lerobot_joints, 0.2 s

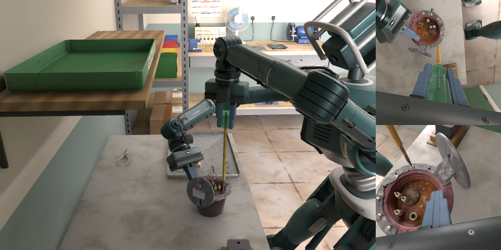R joints 81 15 -91 61 -50 74 -92, 495 39 100, -37 62 -69, 80 59 10, 0. L joints 125 26 -98 92 -57 97 -49, 419 80 331, -1 -1 -100, -91 42 0, 23. Torso joints 352. Base. Camera 568 956 703, -5 -92 -39, -100 5 -1
{"right_j1.pos": 81.2, "right_j2.pos": 15.0, "right_j3.pos": -90.7, "right_j4.pos": 60.6, "right_j5.pos": -49.6, "right_j6.pos": 74.3, "right_j7.pos": -92.1, "right_grip.pos": 0, "left_j1.pos": 125.4, "left_j2.pos": 25.7, "left_j3.pos": -97.8, "left_j4.pos": 92.0, "left_j5.pos": -57.4, "left_j6.pos": 96.6, "left_j7.pos": -48.7, "left_grip.pos": 21, "t1.pos": 351.8, "forward.pos": 0.0, "left.pos": 0.0, "turn_left.pos": 0.0}

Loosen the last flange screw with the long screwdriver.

{"right_j1.pos": 81.1, "right_j2.pos": 14.8, "right_j3.pos": -91.0, "right_j4.pos": 60.0, "right_j5.pos": -50.0, "right_j6.pos": 74.5, "right_j7.pos": -92.0, "right_grip.pos": 0, "left_j1.pos": 125.5, "left_j2.pos": 25.6, "left_j3.pos": -99.0, "left_j4.pos": 92.2, "left_j5.pos": -57.1, "left_j6.pos": 95.7, "left_j7.pos": -43.3, "left_grip.pos": 0, "t1.pos": 350.8, "forward.pos": 0.0, "left.pos": 0.0, "turn_left.pos": 0.0}
